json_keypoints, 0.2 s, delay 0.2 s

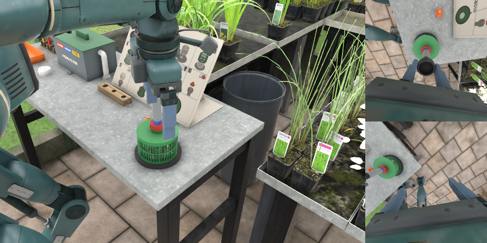R 397 -273 1077, 0 0 -100, 0 -100 0, 110. L 446 -56 1018, 0 -1 -100, 100 9 0, 41. Base. Camera 275 -745 1409, 27 77 -58, 95 -32 2
{"right": {"points": [396.8, -273.5, 1197.2, 396.8, -208.4, 1077.2, 396.8, -338.4, 1077.2]}, "left": {"points": [445.8, -54.6, 1137.7, 476.9, -52.7, 1017.8, 415.8, -58.5, 1017.6]}, "base": [0.0, 0.0, 0.000]}

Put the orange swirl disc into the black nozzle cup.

{"right": {"points": [396.5, -273.3, 1196.8, 396.5, -208.3, 1076.9, 396.5, -338.3, 1076.8]}, "left": {"points": [446.0, -54.2, 1141.4, 482.4, -51.7, 1021.5, 410.9, -58.4, 1021.2]}}
